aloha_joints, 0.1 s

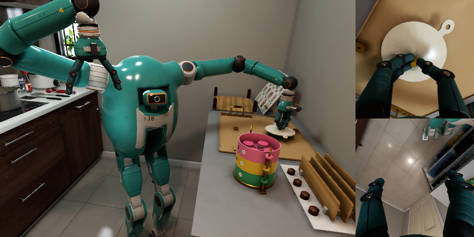R joints 109 95 -56 119 129 -113 -31, 288 -301 357, 0 0 -100, 0 100 0, 126, tips 0 -75 146, 12 74 147, -12 74 147. L joints 59 96 -66 73 -75 76 -100, 401 620 68, 1 -1 -100, -2 -100 1, 6, tips 0 12 145, 12 -9 146, -12 -13 147. Torso joints 481. Base. Camera 989 -461 519, -77 53 -36, 56 83 3
[1.024, 1.671, -1.146, 1.272, -1.308, 1.320, -1.749, 0.05, 0.000, 0.012, 0.145, 0.012, -0.009, 0.146, -0.012, -0.013, 0.147, 1.900, 1.659, -0.975, 2.075, 2.243, -1.965, -0.542, 1.00, 0.000, -0.075, 0.146, 0.012, 0.074, 0.147, -0.012, 0.074, 0.147, 0.481, 0.000, 0.000, 0.000]

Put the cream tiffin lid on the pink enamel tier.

[1.094, 1.676, -1.113, 1.382, -1.347, 1.393, -1.597, 0.00, 0.000, -0.006, 0.136, 0.012, 0.002, 0.141, -0.012, 0.004, 0.140, 1.899, 1.659, -0.975, 2.075, 2.243, -1.965, -0.543, 1.00, 0.000, -0.075, 0.146, 0.012, 0.074, 0.147, -0.012, 0.074, 0.147, 0.481, 0.000, 0.000, 0.000]
